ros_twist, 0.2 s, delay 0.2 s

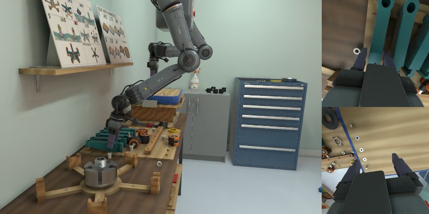R 170 -330 312, 0 0 -100, 0 -100 0, 94. L 255 308 51, 21 0 -98, 0 -100 0, 49. Base. Camera -146 1479 474, 14 -97 -19, -99 -15 3

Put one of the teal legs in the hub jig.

right_twist: {linear: {x: 0.000, y: 0.000, z: 0.000}, angular: {x: 0.00, y: 0.00, z: 0.00}}
right_gripper: {position: 0.094}
left_twist: {linear: {x: -0.001, y: 0.000, z: -0.002}, angular: {x: 0.00, y: 0.00, z: 0.00}}
left_gripper: {position: 0.009}
cmd_vel: {linear: {x: 0.000, y: 0.000}, angular: {z: 0.00}}
